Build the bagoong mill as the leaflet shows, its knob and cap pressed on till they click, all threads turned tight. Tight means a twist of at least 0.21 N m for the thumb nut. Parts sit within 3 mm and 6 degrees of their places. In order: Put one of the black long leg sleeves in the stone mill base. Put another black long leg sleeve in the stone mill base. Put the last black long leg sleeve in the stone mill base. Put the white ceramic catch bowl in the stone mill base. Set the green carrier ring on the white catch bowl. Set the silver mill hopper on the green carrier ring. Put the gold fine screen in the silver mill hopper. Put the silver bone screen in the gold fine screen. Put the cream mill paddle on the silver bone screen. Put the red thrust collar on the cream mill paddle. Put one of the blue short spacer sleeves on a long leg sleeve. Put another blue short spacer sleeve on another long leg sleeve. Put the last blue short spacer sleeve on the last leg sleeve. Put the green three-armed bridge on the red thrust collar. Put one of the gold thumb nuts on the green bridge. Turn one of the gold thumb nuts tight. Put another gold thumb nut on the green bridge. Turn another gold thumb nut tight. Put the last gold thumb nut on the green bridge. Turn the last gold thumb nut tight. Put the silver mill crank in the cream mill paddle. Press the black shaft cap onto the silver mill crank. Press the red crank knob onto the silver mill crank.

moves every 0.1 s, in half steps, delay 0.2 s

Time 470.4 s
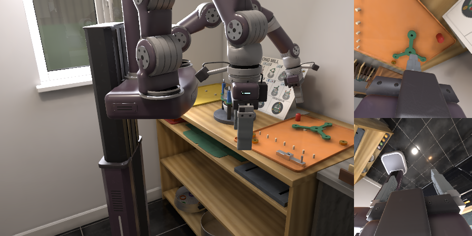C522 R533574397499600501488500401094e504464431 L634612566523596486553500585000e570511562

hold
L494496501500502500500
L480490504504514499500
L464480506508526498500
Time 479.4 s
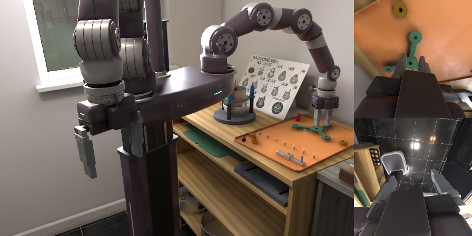C522 R468574373500600501427500431094e467464419 L651635543499600500400499496034e609524530

L498528498
L498516498
L498506500
hold
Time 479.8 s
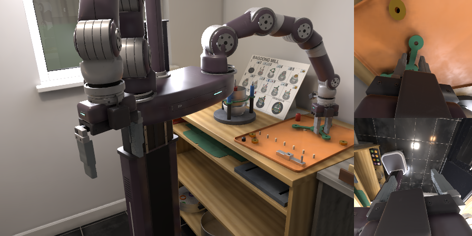C522 R468574373500600501427500431094e467464419 L651642542499600500400499496034e609530530

hold
L498496500500500498466
hold
hold
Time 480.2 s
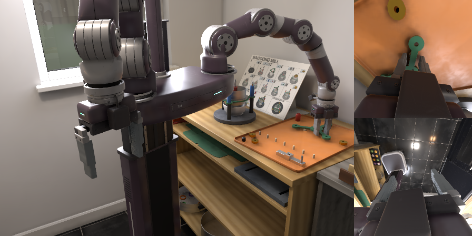C522 R468574373500600501427500431094e467464419 L651642542500600500400500496033e609531531

hold
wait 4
L498492498
L498482498
L498468500
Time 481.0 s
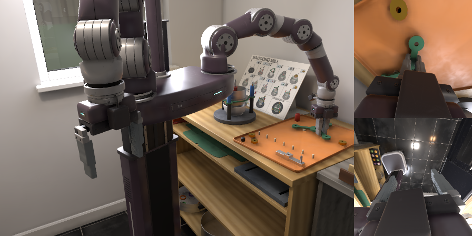C522 R468574373500600501427500431094e467464419 L651642542500600500400500495015e609530531

L498460500
L496466501
L496476501
L498486500
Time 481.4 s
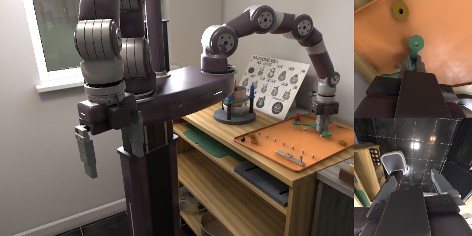C522 R467574373500600501427500431094e467464419 L651635542500600500400500495015e609524530

hold
hold
hold
hold
